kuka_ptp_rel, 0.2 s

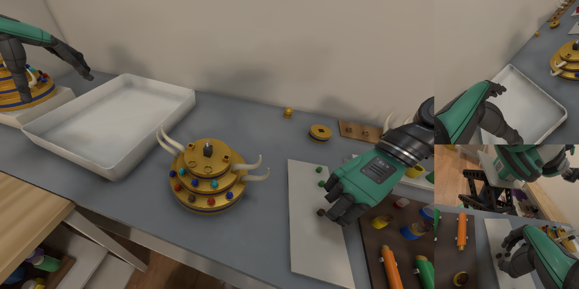R joints 111 89 -101 121 124 -84 -90, 344 -279 48, 0 0 -100, -48 88 0, 24, tips 15 27 125, 24 67 125, 6 66 126, -10 40 66, -22 39 60. L joints 124 71 -89 96 106 -72 -12, 563 303 223, 0 0 -100, -79 61 0, 96, tips 15 12 123, 21 -106 124, 4 -106 125, -13 -107 122, -28 -104 102. Torso joints 147. Base. Head -3 31. Camera 201 -5 405, 70 -4 -72, -5 -100 1

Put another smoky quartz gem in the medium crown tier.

R: PTP_REL {A1 -0.92, A2 -0.13, A3 -0.57, A4 0.05, A5 -0.70, A6 1.16, A7 -0.57}
R: GRIP(23.0)
R: SET_thumb({thumb_x -0.3, thumb_y 2.0, thumb_z 0.3})
R: SET_middle({middle_x 0.0, middle_y -2.0, middle_z 0.0})
